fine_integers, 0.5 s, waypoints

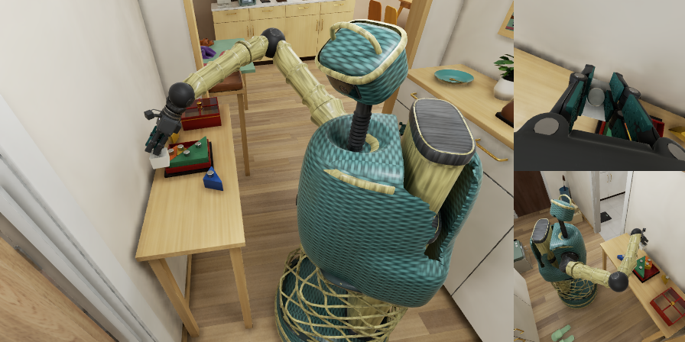R 751 1 203, 53 34 -78, 54 -84 0, 26. Base. Camera 104 673 775, 26 -72 -65, -95 -30 -5
75145,65,20304,-26836,-7824,-9463,2611,0,0,0

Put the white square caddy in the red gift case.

76785,-16397,21091,-29647,395,-10477,1590,6,2,0
